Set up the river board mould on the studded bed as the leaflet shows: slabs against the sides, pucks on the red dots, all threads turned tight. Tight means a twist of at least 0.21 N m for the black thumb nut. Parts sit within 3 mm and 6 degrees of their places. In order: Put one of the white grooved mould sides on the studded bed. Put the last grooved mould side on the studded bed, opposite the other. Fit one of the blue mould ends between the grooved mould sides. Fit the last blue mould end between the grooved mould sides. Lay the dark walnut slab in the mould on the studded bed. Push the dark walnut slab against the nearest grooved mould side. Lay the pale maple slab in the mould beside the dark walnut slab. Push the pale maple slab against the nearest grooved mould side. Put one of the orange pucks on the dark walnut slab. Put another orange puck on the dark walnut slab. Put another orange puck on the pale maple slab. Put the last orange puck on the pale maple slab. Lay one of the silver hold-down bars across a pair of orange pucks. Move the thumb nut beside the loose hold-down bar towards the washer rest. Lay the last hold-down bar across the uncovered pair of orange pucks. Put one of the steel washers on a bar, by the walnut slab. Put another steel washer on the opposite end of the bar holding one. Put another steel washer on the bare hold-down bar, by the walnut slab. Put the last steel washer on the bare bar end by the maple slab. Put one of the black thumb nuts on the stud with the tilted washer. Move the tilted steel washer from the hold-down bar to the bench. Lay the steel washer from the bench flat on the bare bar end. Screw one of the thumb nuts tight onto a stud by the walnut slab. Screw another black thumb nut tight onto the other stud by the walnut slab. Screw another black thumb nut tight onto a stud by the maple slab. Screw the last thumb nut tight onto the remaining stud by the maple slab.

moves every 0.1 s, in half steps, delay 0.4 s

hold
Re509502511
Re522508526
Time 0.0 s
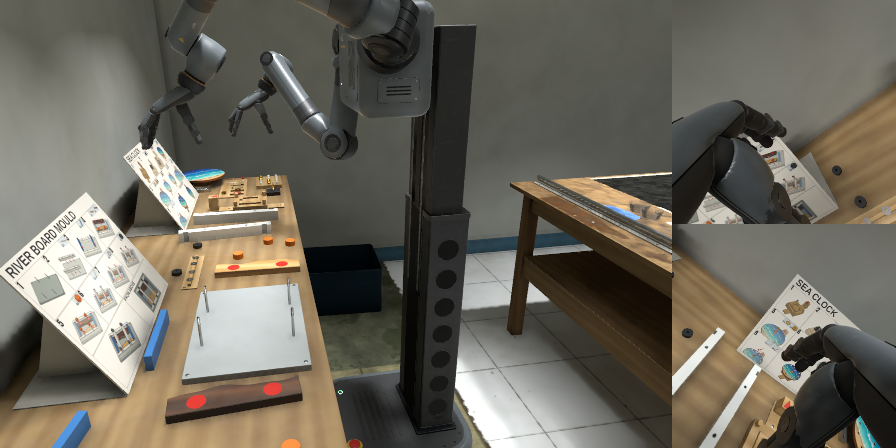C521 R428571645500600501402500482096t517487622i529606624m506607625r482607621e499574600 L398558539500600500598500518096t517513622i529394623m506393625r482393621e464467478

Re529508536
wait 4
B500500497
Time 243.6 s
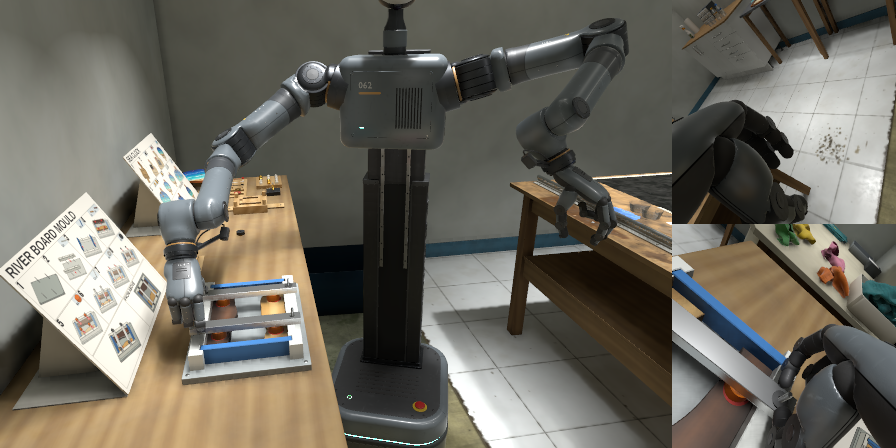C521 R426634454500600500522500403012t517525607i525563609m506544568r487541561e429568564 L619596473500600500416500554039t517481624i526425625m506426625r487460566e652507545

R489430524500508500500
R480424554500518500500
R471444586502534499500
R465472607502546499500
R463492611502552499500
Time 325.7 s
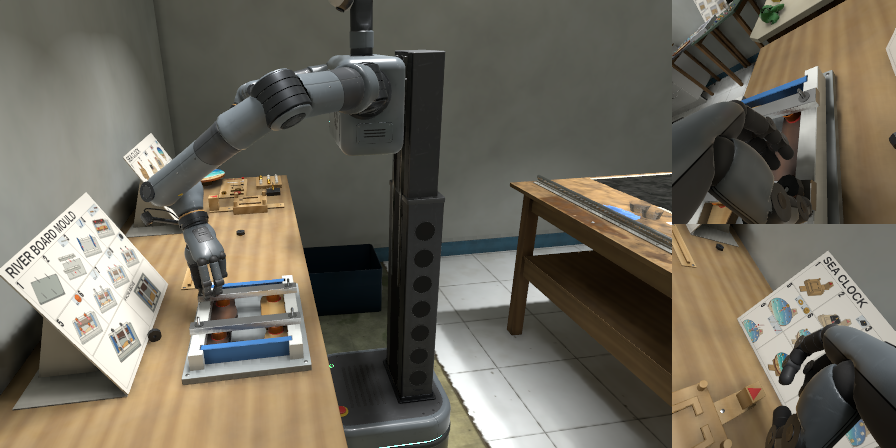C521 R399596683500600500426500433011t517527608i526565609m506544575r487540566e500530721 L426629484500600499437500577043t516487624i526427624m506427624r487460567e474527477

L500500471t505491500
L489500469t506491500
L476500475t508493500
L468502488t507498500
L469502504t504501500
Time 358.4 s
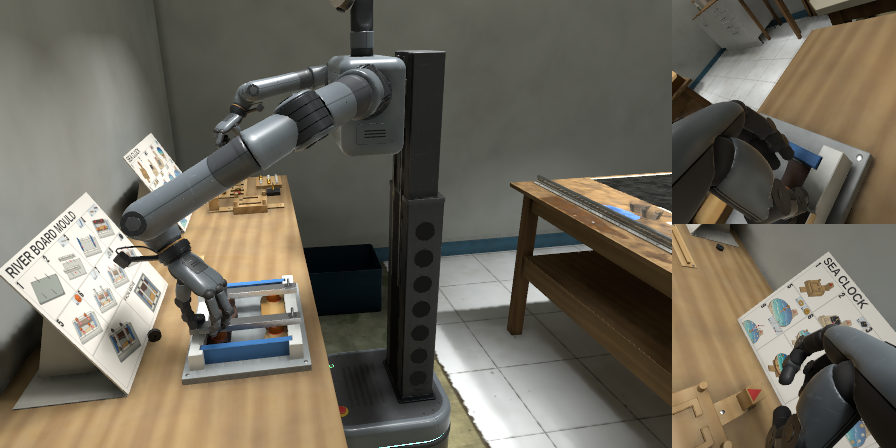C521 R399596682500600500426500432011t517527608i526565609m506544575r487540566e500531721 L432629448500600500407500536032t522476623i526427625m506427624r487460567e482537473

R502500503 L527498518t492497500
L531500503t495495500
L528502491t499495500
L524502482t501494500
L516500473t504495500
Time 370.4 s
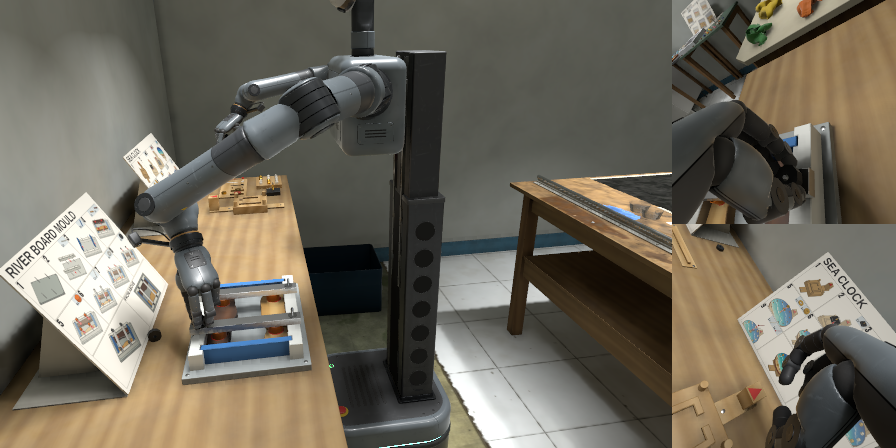C521 R399596682500600500426500432011t517527608i526565609m506544575r487540566e500532721 L429629453499600500447500585016t519472623i525438626m506440624r487458557e488530470

L500498500500518500500
L498498501500514500500
L498498501500514500500t499462483m500516492
L498498501500514500500
L500498500500514500500
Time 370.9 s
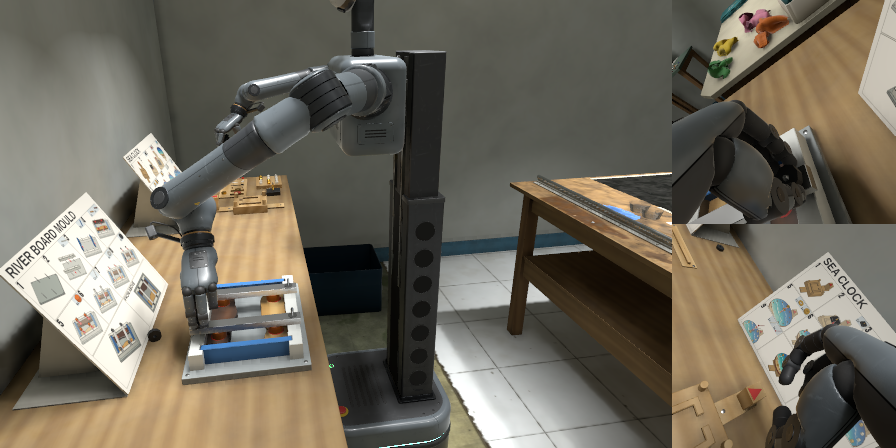C521 R399596682500600500426500432011t517527608i526565609m506544575r487540566e500532721 L429629453499600500474500597016t520472623i525438626m506441624r486458556e491527469

L500498500500512500500
L498498501500512500500
L498498501500514500500
L498498501500514500500
L498498501500514500500t498462483
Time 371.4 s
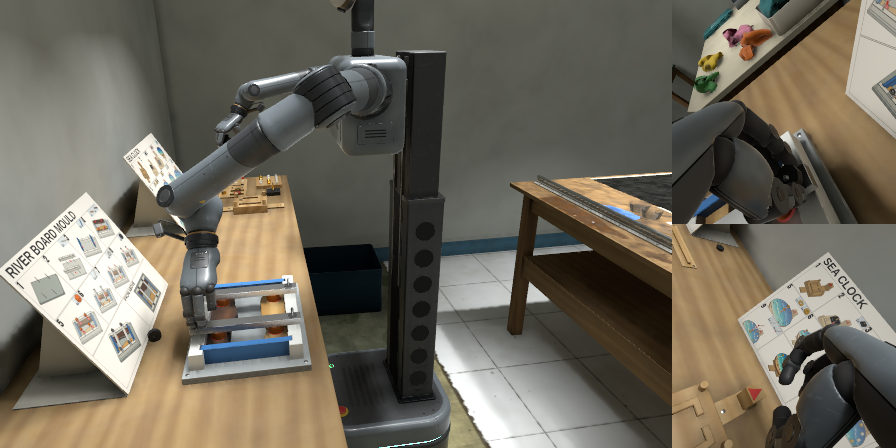C521 R399596682500600500426500432011t517527608i526565609m506544575r487540566e500532721 L429629453499600500485500599016t520472623i525438626m506440624r486458556e493526468

L498498501500514500500
L500498500500514500500
L500498500501514502500
L498498501500514500500
L498498501500516500500
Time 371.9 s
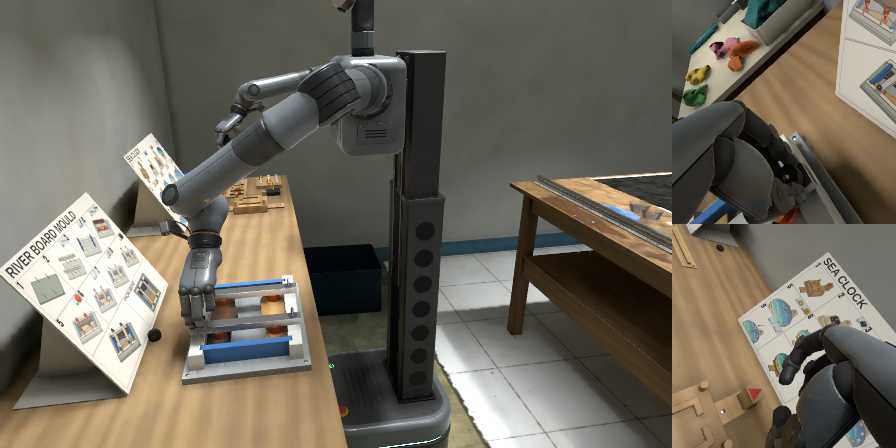C521 R399596682500600500426500432011t517527608i526565609m506544575r487540566e500532721 L429629453500600500496500600016t519472623i525438626m506440624r486458556e495525468

L498498501500516500500t497462483m500515492
L498498501500514500500
L500500500500498500500
hold
hold
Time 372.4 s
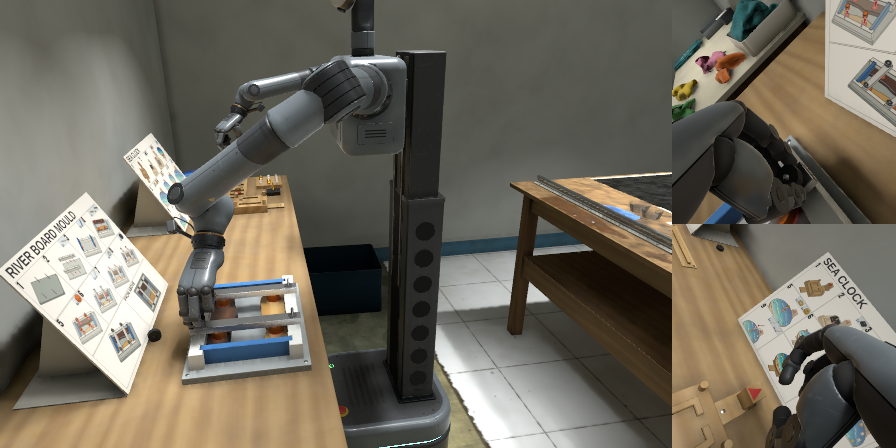C521 R399596682500600500426500432011t517527608i526565609m506544575r487540566e500532721 L429630453499600500508500600016t519472623i525438626m506441624r486458556e498524467

hold
hold
Lt500468487i498522491m500514493
Lt499486496i499509497m500506498
Lt500501500i500499500m500499500
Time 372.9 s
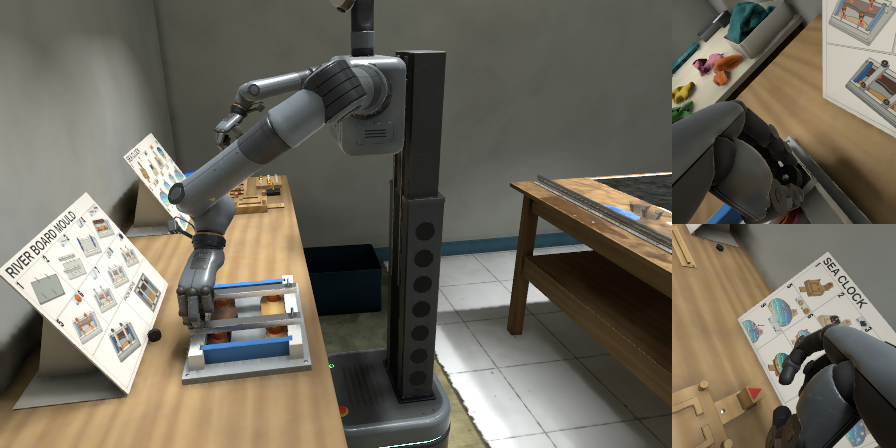C521 R399596682500600500426500433011t517527608i526565609m506544575r487540566e500532721 L428630453499600500508500600016t517472623i525438626m506440624r486458556e497524468

Li500499500
Lt499501500i500499500m500498500
Lt499501500i500499500m500498500
Lt499503500i500496500m500495500r500500501
Lt499508500i501488499m500489500r500501505
Lt500509500m500486500r500501505
Lt500504500i501493499m500492500r500501505
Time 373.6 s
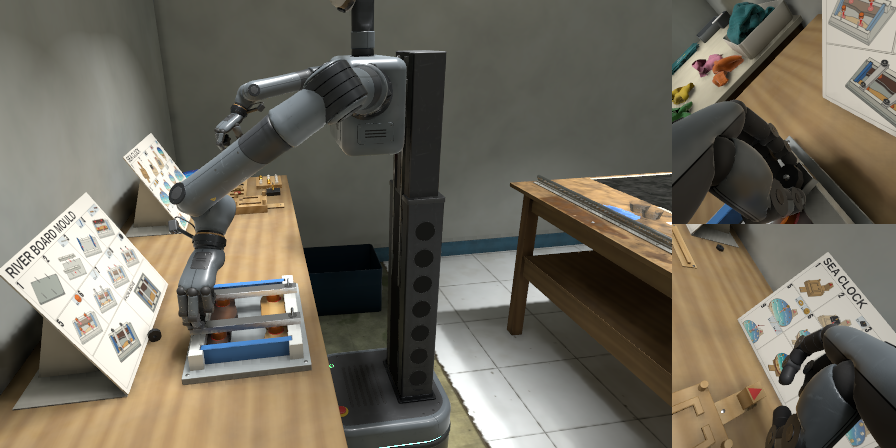C521 R399596682500600500426500432011t517527608i526565609m506544575r487540566e500532721 L429629453499600500508500600022t517475624i525435626m506438624r486458556e498524468

Li500499499r500501505
Lt500498500r500501505
L500498500t500499500
L500484500
L500468500
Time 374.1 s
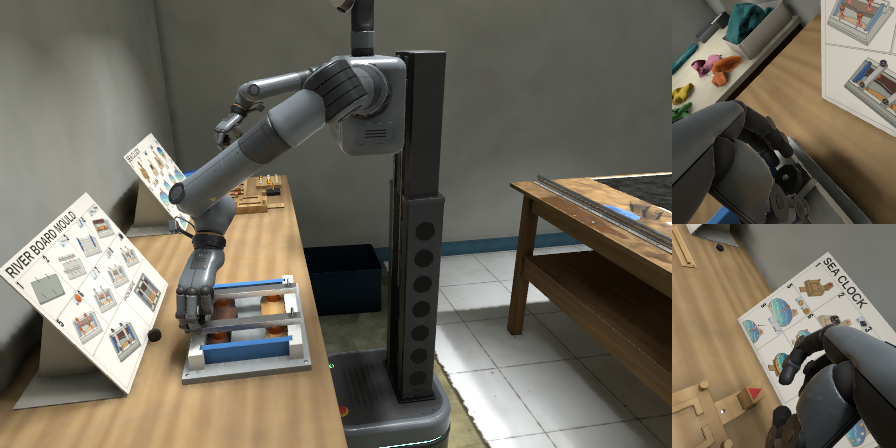C521 R399596682500600500426500432011t517527608i526565609m506544575r487540566e500532721 L428630453499600500509500600042t517483624i526424625m506424624r487459563e498524468

L500458500
L503456501
L500460500
L500470500
L502484499501500497500
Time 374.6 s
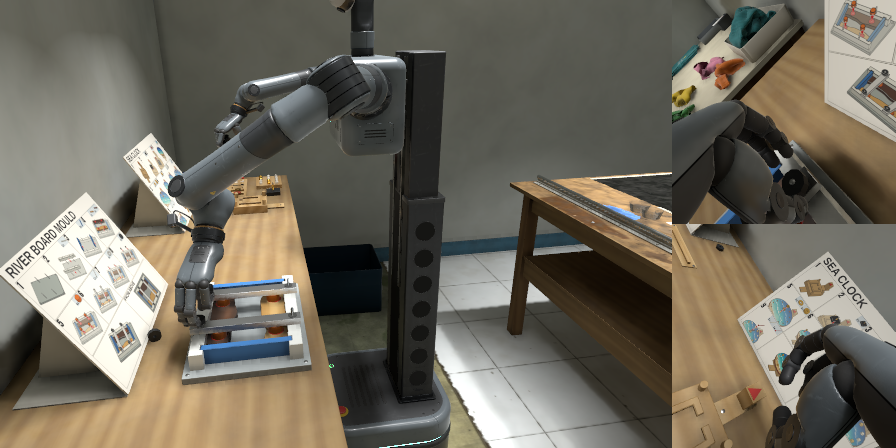C521 R399596682500600500426500432011t517527608i526565609m506544575r487540566e500532721 L428624453499600500509500600040t517482624i526425624m506424624r487460566e500521467

L500494500
hold
hold
hold
Lt500502500i500497501m500503499
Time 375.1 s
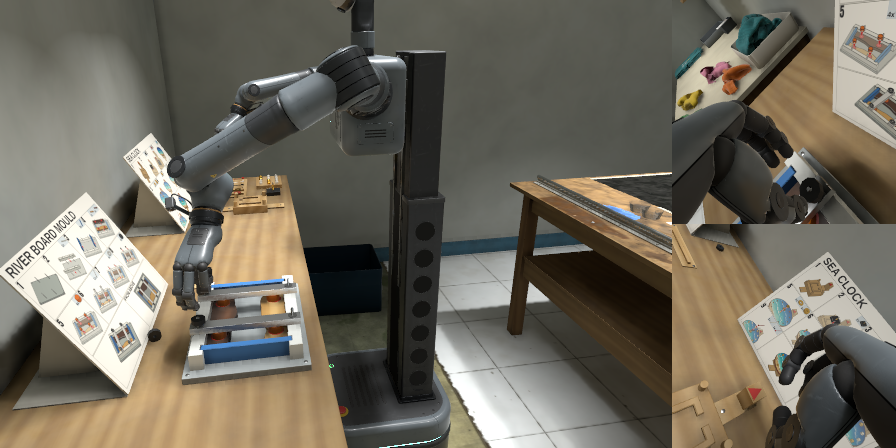C521 R399596682500600500426500432011t517527608i526565609m506544575r487540566e500532721 L429617454500600500508500600040t517482624i526425624m506424624r487460566e503518467

Lt500510501i501488502m500515491
Lt500521500i502478501m500527474
Lt500526499i502477499m500524463
Lt501521497i502483497m500514467
Li501492498m500505479
Lt500504499
Lm500501495
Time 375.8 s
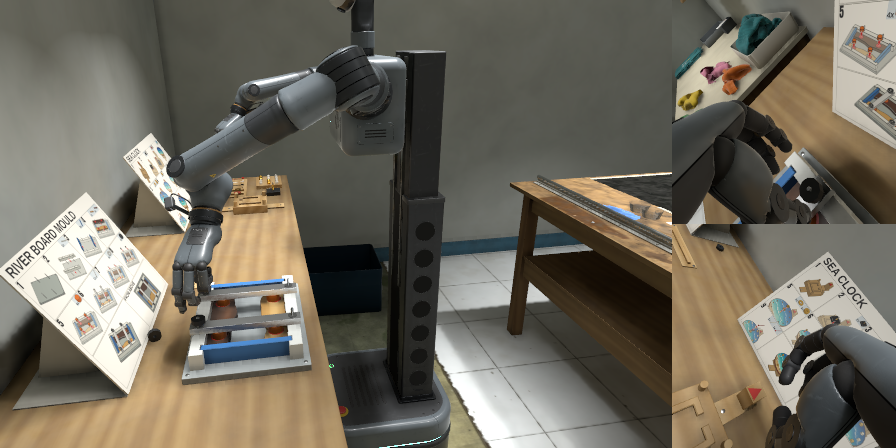C521 R399596682500600500426500432011t517527608i526565609m506544575r487540566e500532721 L429617454500600500509500600053t517497624i528407626m506448605r487460566e503518467

hold
Lt500498501i500502501
L489500505501494502500t500493502i499507501
L473500510502486506500t500488502i499511501
L462500515503476508500t500487501i499512500
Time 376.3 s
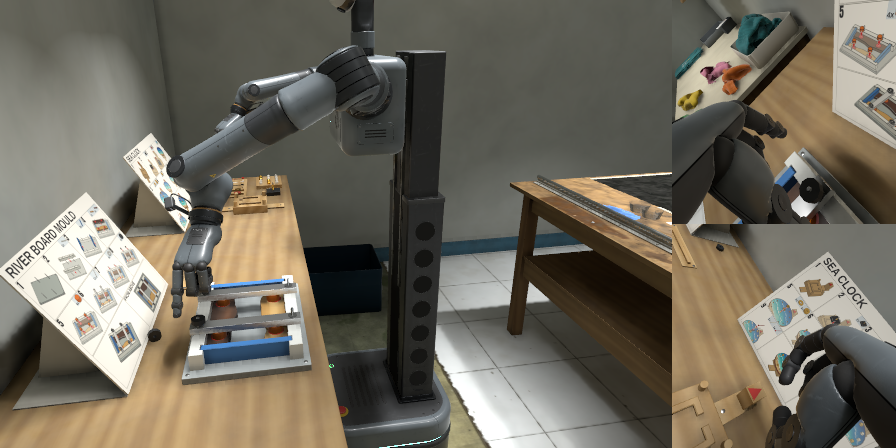C521 R399596682500600500426500432011t517527608i526565609m506544575r487540566e500532721 L429617454500600500509500600071t517513622i529395624m506456576r487460566e503518467

L457500519502470511500i499511500
L460500519503468512500i499511500
L463500517502466513500i499512500
L463502517501466512500t500497498i499511500
L464506519501466512500t500492499i499512500
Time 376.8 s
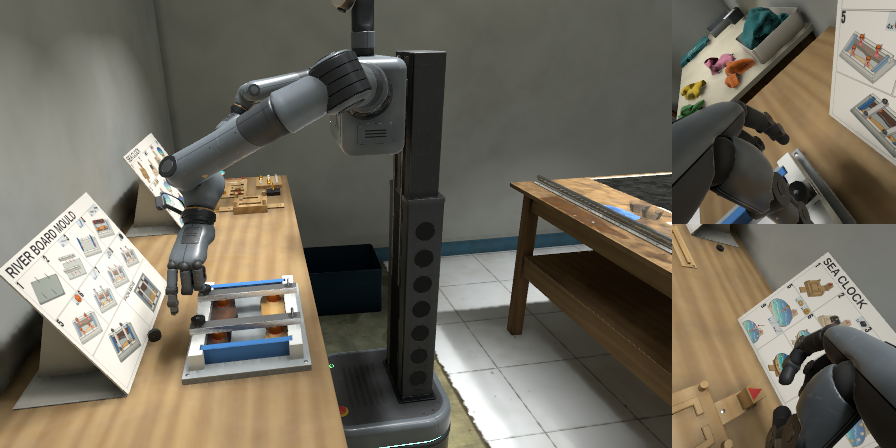C521 R399596682500600500426500432011t517527608i526565609m506544575r487540566e500532721 L422617456495600501495498600051t517501624i528409625m506456575r487460566e496522468

L464510519501466512500t499489500i499507500
L464514519498466511500t499489500i499506500
L469524518498468511500t500490500
L473538518498470511500t500491500
L479550512498478508500t501499500i500504499
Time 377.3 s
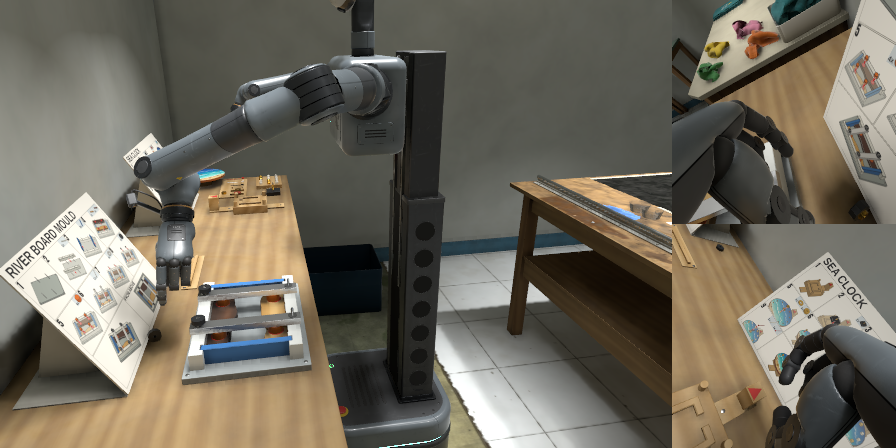C521 R399596682500600500426500432011t517527608i526565609m506544575r487540566e500532721 L411618461483599499464495593033t517491623i526427625m506457575r487460566e485527472

L486556507498490504500t501488498i499515496m500500498r500500498
L492550503t500497500i500499500m500499500r500500501
L498540501t500492499i500504499m500500499r500500499
L500524500t500502501i501492502m500500501r500500501
hold
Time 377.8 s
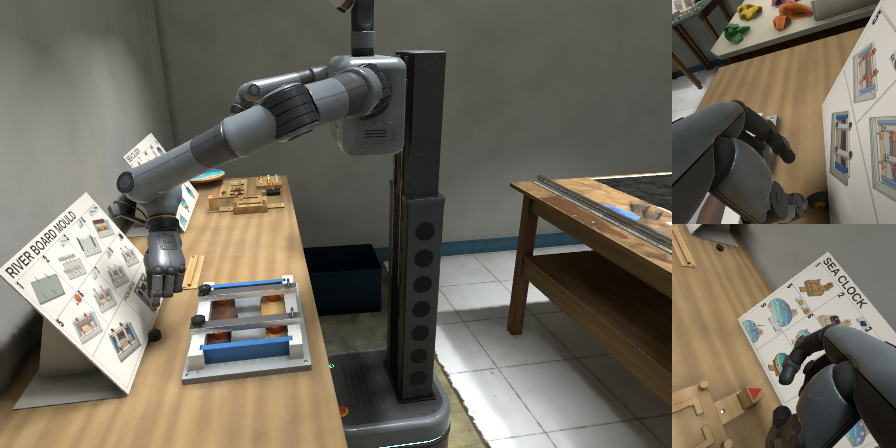C521 R399596682500600500426500432011t517527608i526565609m506544575r487540566e500532721 L404628465476597492442493581018t517479624i525434625m506456575r487460566e474537478

hold
L498512501500498500500
L497526502
L497534502500498500500
L497532502
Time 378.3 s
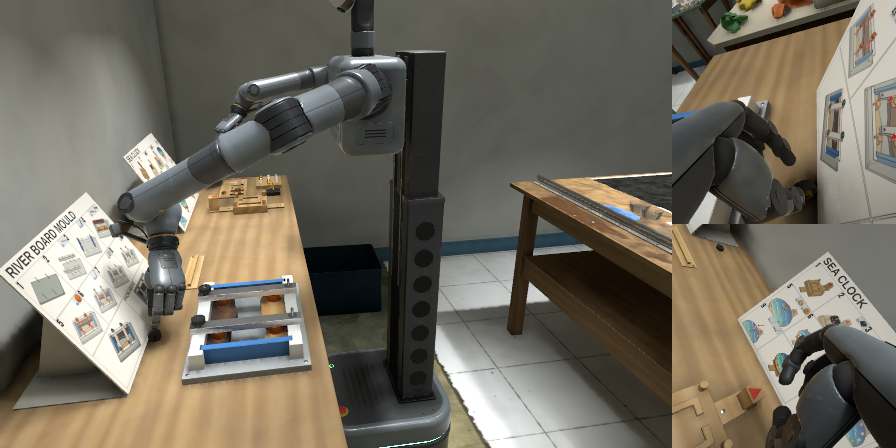C521 R399596682500600500426500432011t517527608i526565609m506544575r487540566e500532721 L403635465476597491441493581014t517475624i525433625m506456575r487460567e472540479

L498528501500498500500
L500524500
L500516500
hold
hold
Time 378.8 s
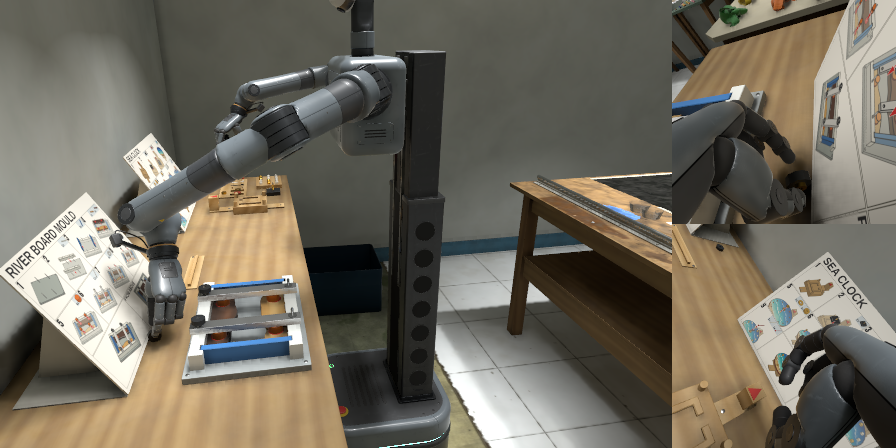C521 R399596682500600500426500432011t517527608i526565609m506544575r487540566e500532721 L402642465476597491440493580015t517475624i525432625m506456575r487460567e470545483

hold
Lt499494500i499506500
hold
Lt500494500i500506500
Lt500495500i499506500
Lt500495500i499506500
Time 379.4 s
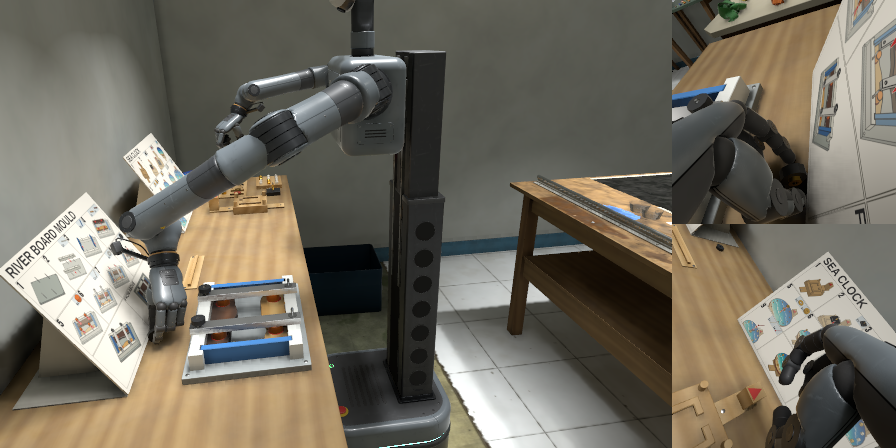C521 R399596682500600500426500432011t517527608i526565609m506544575r487540566e500532721 L402645465476597491440493579013t517474624i525433625m506456575r487460567e469547484

Lt500495500i499507500
Lt501498499i500504499
Lt501494498i499507497m500500498r500500498
Lt501491497i499508496m500500497r500500497
Lm500500497r500500497
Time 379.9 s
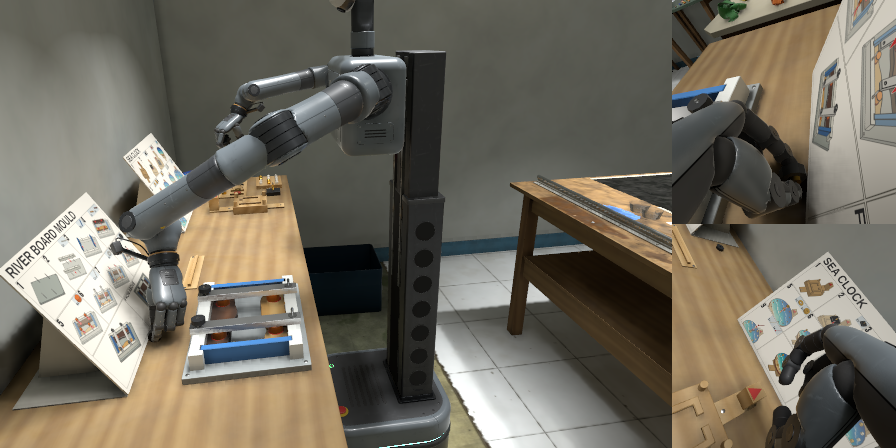C521 R399596682500600500426500432011t517527608i526565609m506544575r487540566e500532721 L402645465476597491440493579002t516467624i525441626m506456575r487460567e469547484

L500498500t502493498i500506498m500500497r500500497
L500496500498498501500t502495499i499505499m500500497r500500497
L502496499500502500500m500500497
L502498499502508496500r500499499
L506498498503514491500
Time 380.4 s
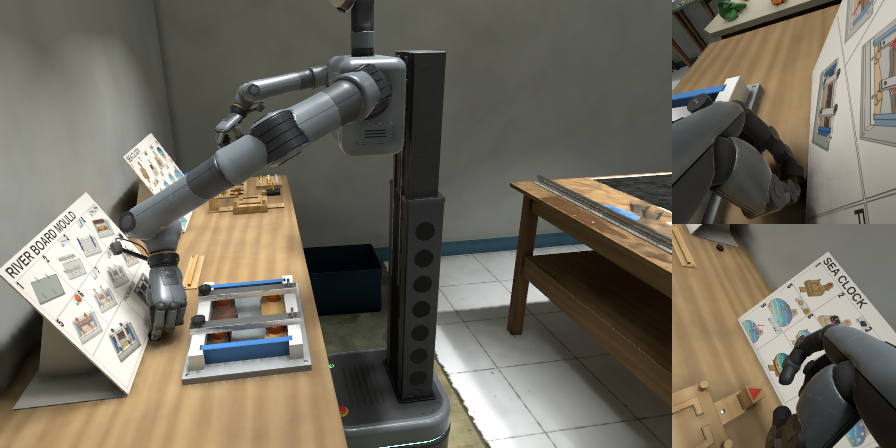C521 R399596682500600500426500432011t517527608i526565609m506544575r487540566e500532721 L402645465476597491440493579000t516466623i524443625m506456571r487460563e469547484

L509498499504520488500
L509498499504524488500
L510498501503524486500
L510498501502524484500
L508500502502524484500
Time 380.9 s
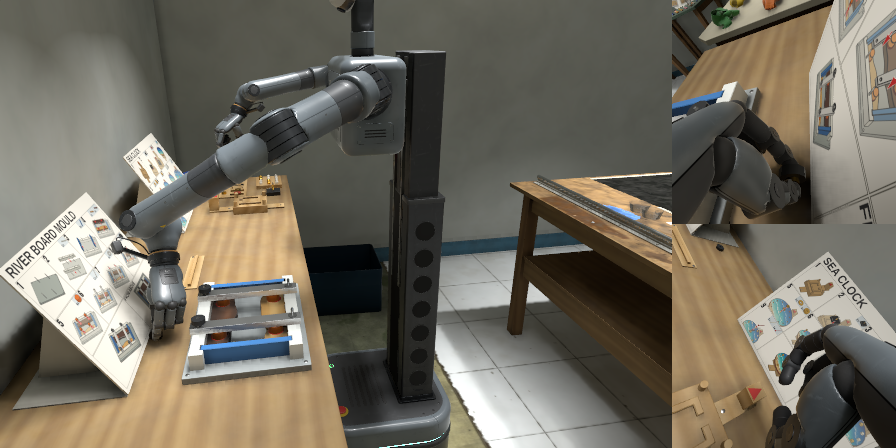C521 R399596682500600500426500432011t517527608i526565609m506544575r487540566e500532721 L403644465481598495447495585001t516467624i524442626m506456568r487459561e470545482

L507502500501522487500
L507502500499520488500
L504502499502516492500
hold
hold
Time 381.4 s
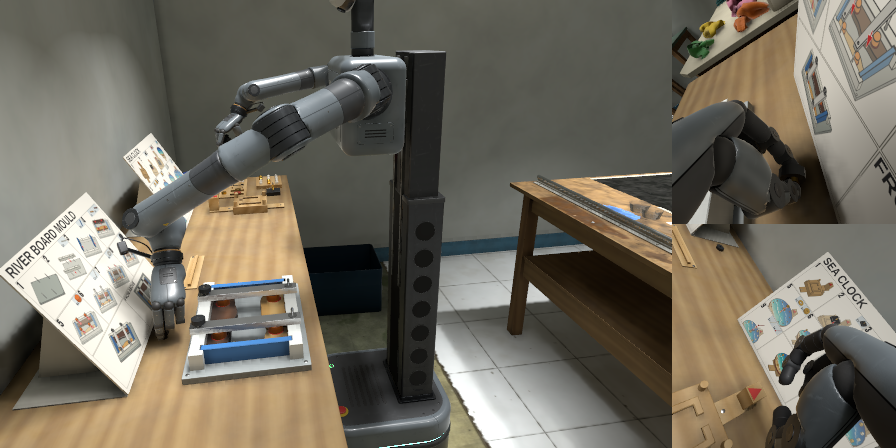C521 R399596682500600500426500432011t517527608i526565609m506544575r487540566e500532721 L406644465494600499467498594001t516467624i524442626m506456568r487459561e471544481

hold
Lt502496499i500504498
Lt501499500i500501500
Lt500501500i500499500
Lt500501500i500499500
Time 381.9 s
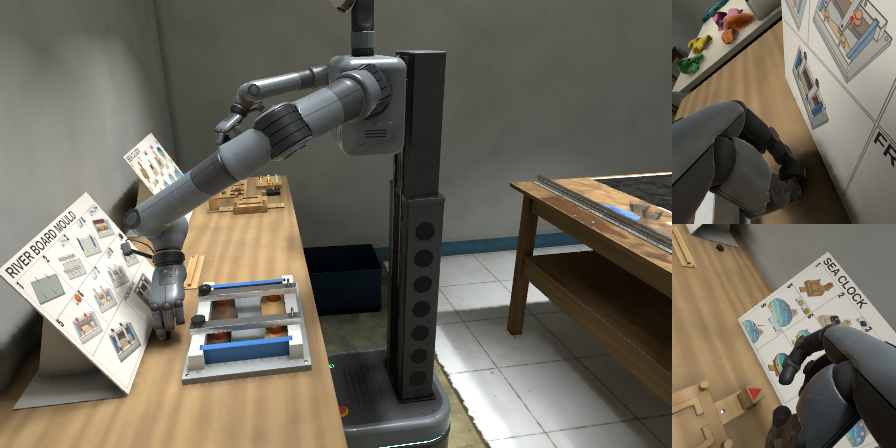C521 R399596682500600500426500432011t517527608i526565609m506544575r487540566e500532721 L407645465498600501474499597001t516467624i524442625m506456568r487459561e472543481

L500502500t500502500i500498500
Lt500502500i500498500
Lt500505500i501493500m500500501r500500501
Lt500510500i501489500m500500503r500501503
Lt500514500i501486500m500500505r500501504
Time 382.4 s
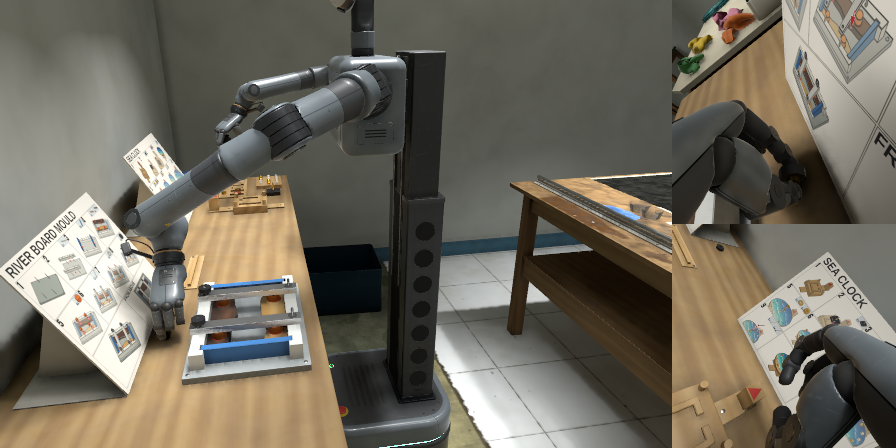C521 R399596682500600500426500432011t517527608i526565609m506544575r487540566e500532721 L407645465497600501474499597003t516468624i525440626m506456568r487459561e471543481

Lt501509500r500501504
Lm500500503
Li500499500
hold
hold
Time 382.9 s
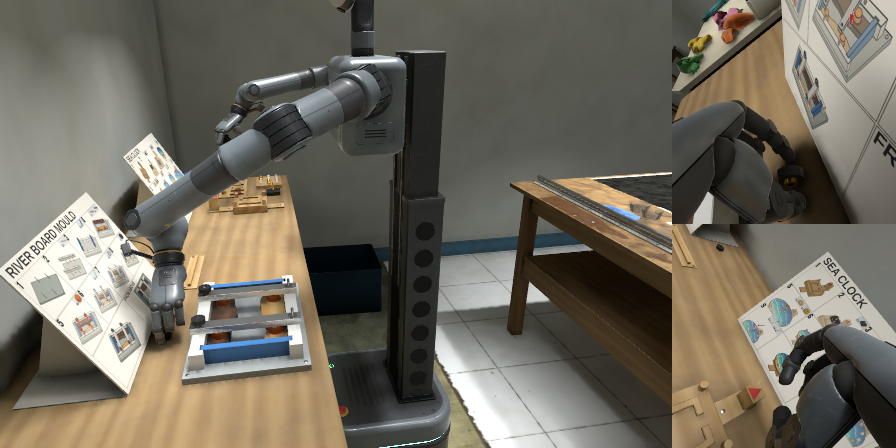C521 R399596682500600500426500432011t517527608i526565609m506544575r487540566e500532721 L407645465498600501474499597024t516482624i526426626m506456573r487460565e471543481

hold
hold
hold
hold
hold
hold
Lr500500501
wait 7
L501498502
L500488507
L498480511
L497486514
L498496516499500498500
L500500514
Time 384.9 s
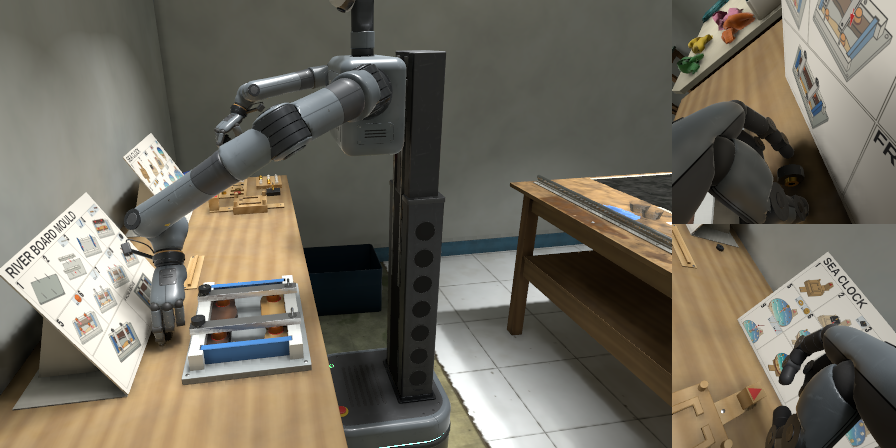C521 R399596682500600500426500432011t517527608i526565609m506544575r487540566e500532721 L407644466498600501474499596025t517483624i526425626m506456574r487460567e472543480

L499500513e492494506
L499500513
L500500514
L500500514
L499498513
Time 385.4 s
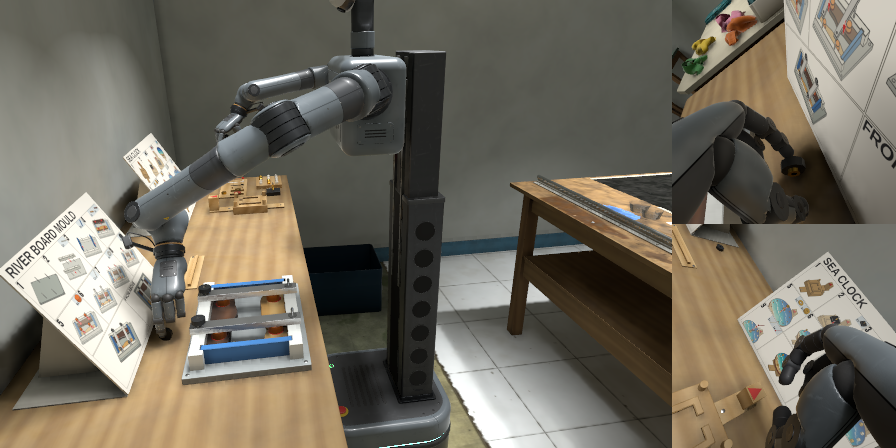C521 R399596682500600500426500432011t517527608i526565609m506544575r487540566e500531721 L406642470498600500474500596025t517483624i526425626m506456574r487460567e470541481

L500486507
L499470503
L500456500
L500452500
L502468499
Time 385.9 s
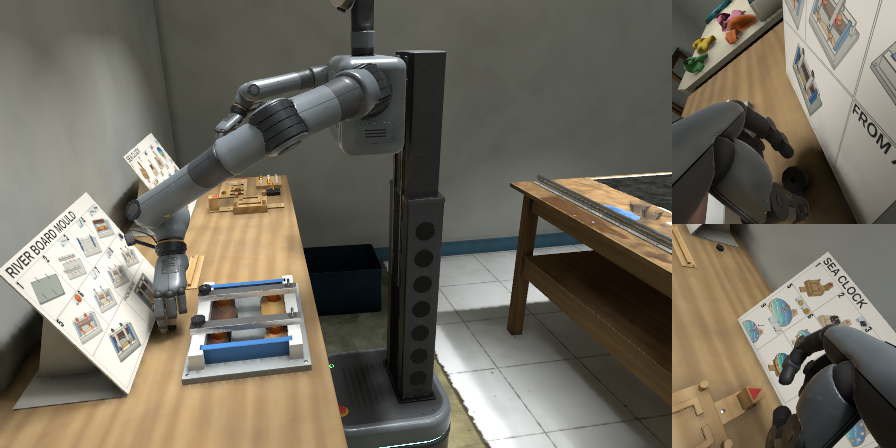C521 R399596682500600500426500432011t517527608i526565609m506544575r487540566e500531721 L406641473498600500474500597025t517483624i526425626m506456574r487460567e470540482

hold
L499498498500500500500
hold
L500500500
hold
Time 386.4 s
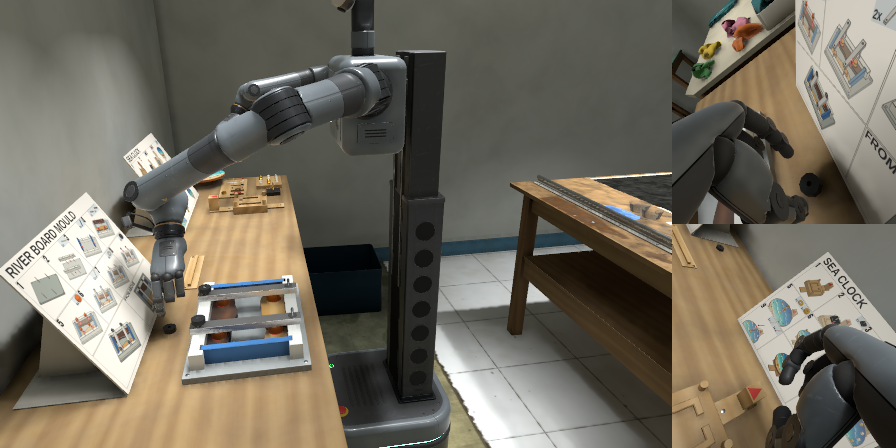C521 R399596682500600500426500432011t517527608i526565609m506544575r487540566e500531721 L406632473498600500474499597025t517483624i526425626m506456574r487460567e472535479

Lt500501500i500499500m500500501
Lt500507501i501491501m500499512
Lt500518501i502481501m500485534
Lt500525499i502474498m500463545
Lt500522497i502482497m500443534
Li501489497m500458515
Lm500474501
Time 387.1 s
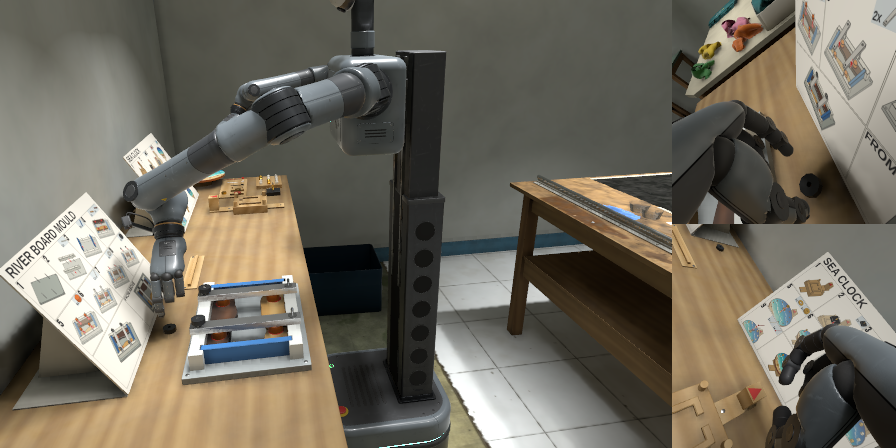C521 R399596682500600500426500432011t517527608i526565609m506544575r487540566e500531721 L406632473498600500474499597040t517491625i527414627m506454591r487460567e472535479

Lm500489499
hold
L501502497500504500500t500495502i499510502m500507500
L498506494499510498500t500490502i499515502m500512500
L499510491501514497500t500489502i499514501m500512500
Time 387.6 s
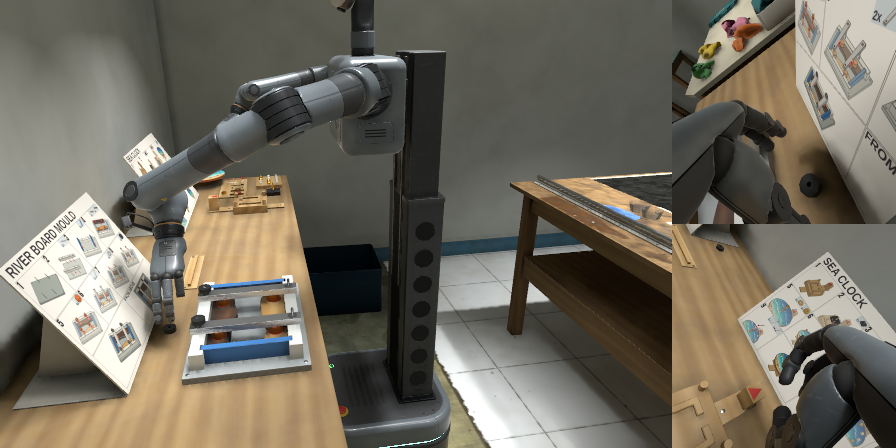C521 R399596682500600500426500432011t517527608i526565609m506544575r487540566e500531721 L406632473498600500474499597096t517512622i529394623m506396625r487460567e472535479

L497510492501514497500t500489501i499510500m500511500
L498508494499510498500t500493500i499509499m500512500
Li499509500m500512500
Lt500496499i499509500m500510500
Lt500492499i500505500m500505500
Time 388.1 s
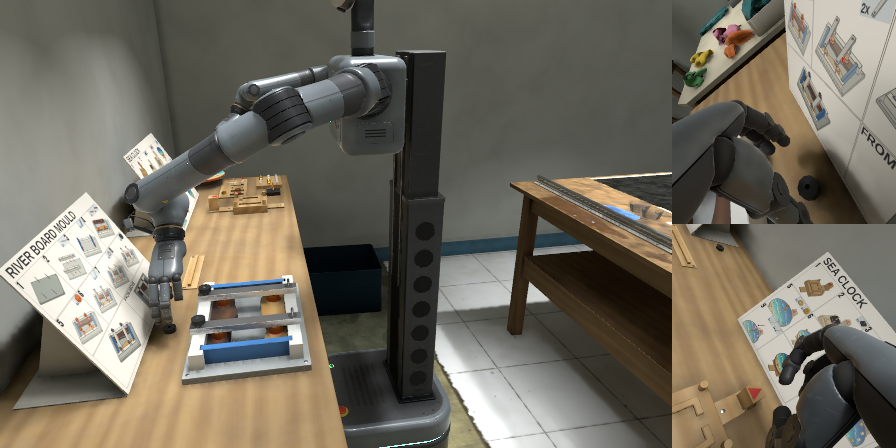C521 R399596682500600500426500432011t517527608i526565609m506544575r487540566e500531721 L406634471500600500483500598074t517501625i527411625m506408625r487460567e472536479

Lt500490500i500503500m500503500
Lt500490500
Lt500499500i500503500m500503500r500500499
Lt500496499i500504499m500504499r500500497
L502512499t500498500i500500499m500500499r500499500
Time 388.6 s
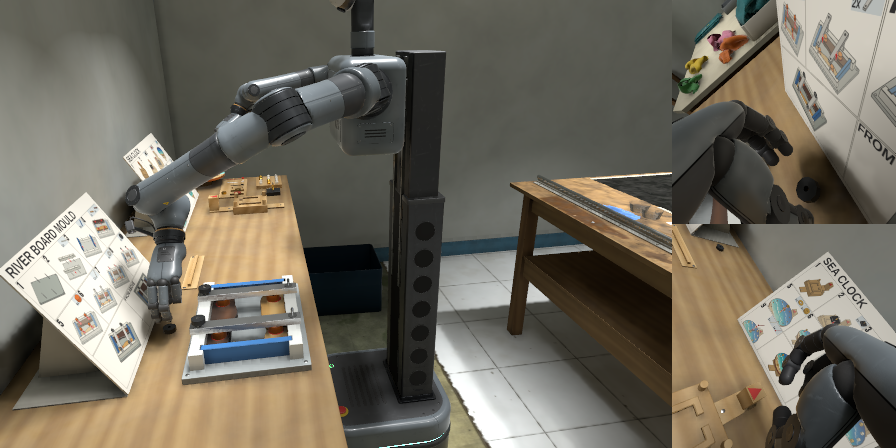C521 R399596682500600500426500432011t517527608i526565609m506544575r487540566e500531721 L406634471500600500485500599051t517490624i526422625m506422625r487460567e472536479

L502538499i500498500m500498500r500500501
L500552500t500499500
L500550500
L500534500
hold
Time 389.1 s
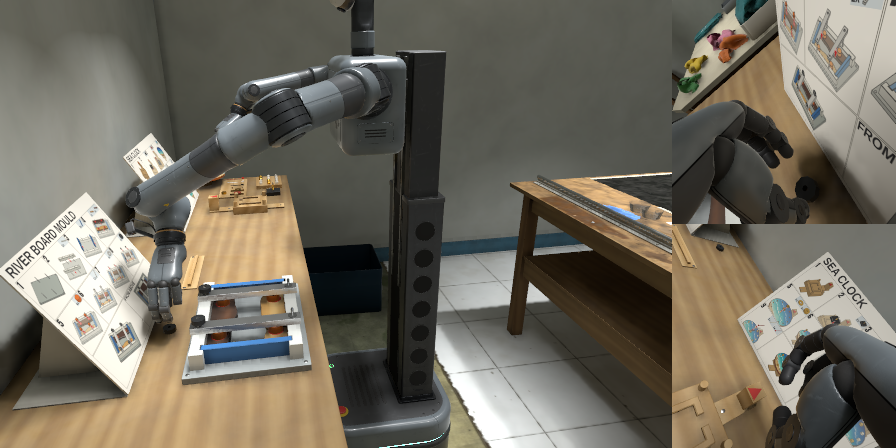C521 R399596682500600500426500432011t517527608i526565609m506544575r487540566e500531721 L406638471500600500484500599044t517484624i526424624m506424624r487460566e471538480

hold
hold
hold
Lt500495500i500505500m500505500
hold
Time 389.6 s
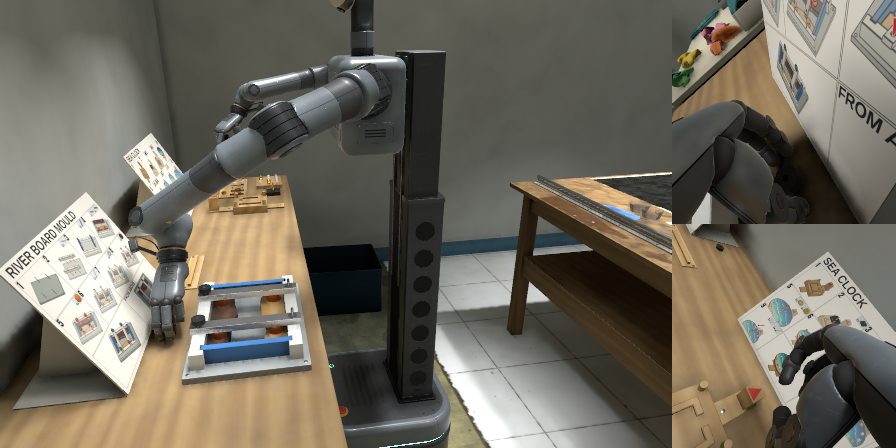C521 R399596682500600500426500432011t517527608i526565609m506544575r487540566e500531721 L406646471500600500485500599044t517484624i526423625m506423625r487460567e470543482

Lt500495500i500505500m500505500
Lt500496500i500505500m500505500
Lt500496500i500505500m500505500
Lt500496500i500505500m500505500
Lt500496500i500505500m500505500
Lt500496500i500505500m500505500
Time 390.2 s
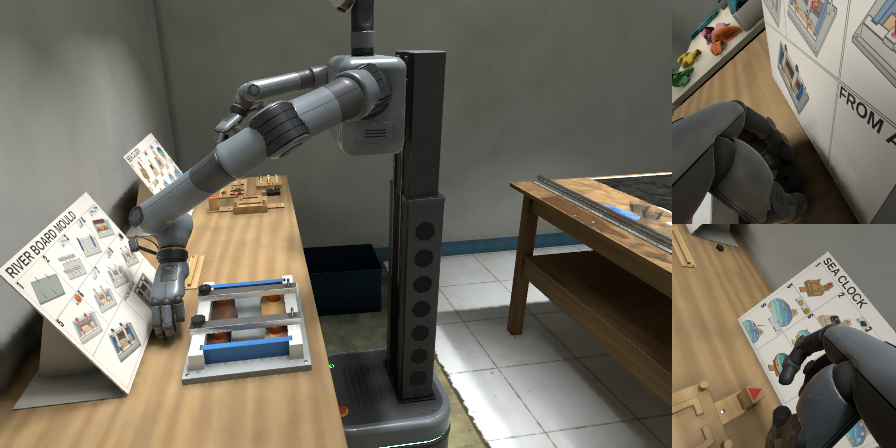C521 R399596682500600500426500432011t517527608i526565609m506544575r487540566e500531721 L406645471500600500485500599034t517479624i526428625m506428625r487460567e470542482

Lt500496500i500505500m500505500
Lt500501500i500500499m500502500
Lt500496499i500502499m500501499
Lt500491498i500504499m500502499r500500498
Lm500502499r500500497
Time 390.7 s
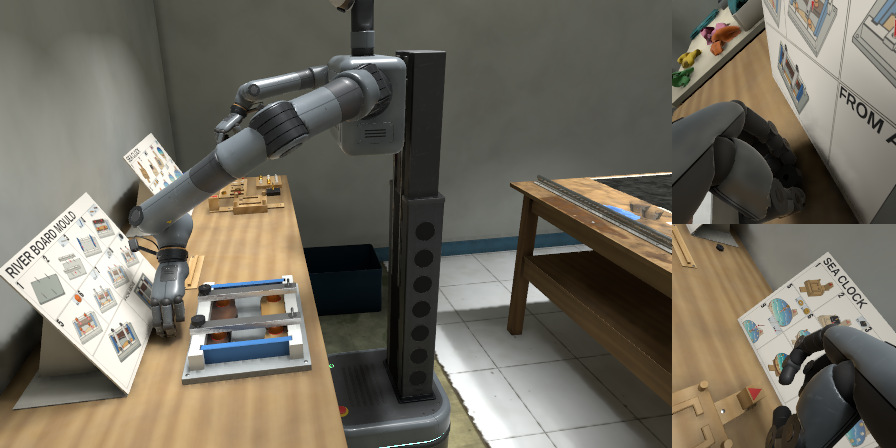C521 R399596682500600500426500432011t517527608i526565609m506544575r487540566e500531721 L406645471500600500485500599022t517474624i525435625m506436625r487460567e470542482

Lt501492498m500503499r500500497
L500486500i500505499m500504499r500500497
L500460500r500500497
L504426499r500500497
L509400499
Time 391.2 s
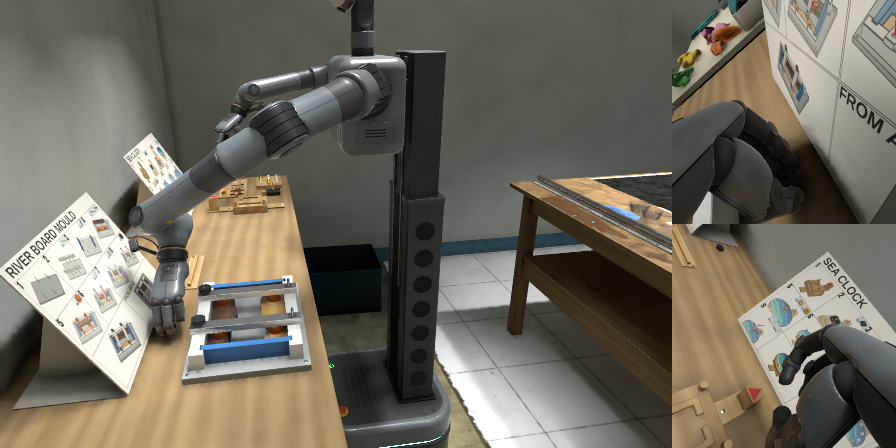C521 R399596682500600500426500432011t517527608i526565609m506544575r487540566e500531721 L406645471500600500485500599020t516473624i525436625m506436625r487460564e470542482

L526396495500488500500t501491498m500504498r500500497
L554410491500466500500t501490498i500506498
L573436488502452499500t501489498m500505498r500499498
L581466485501446497500
L581488485501444497500r500499499
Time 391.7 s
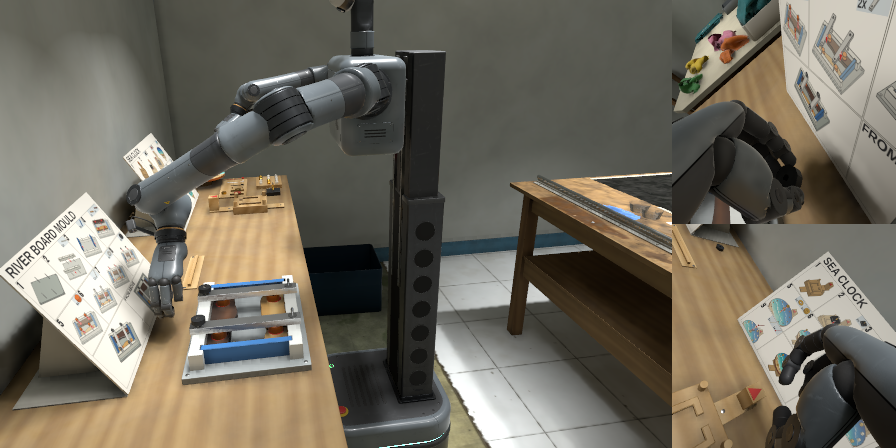C521 R399596682500600500426500432011t517527608i526565609m506544575r487540566e500531721 L407628471499600500483500599020t517473623i525436625m506437625r487460560e476530476

L579498486502442499500r500499499
L578502487502442499500
L575502486501444497500
L573502488501444497500
L573502488502444499500
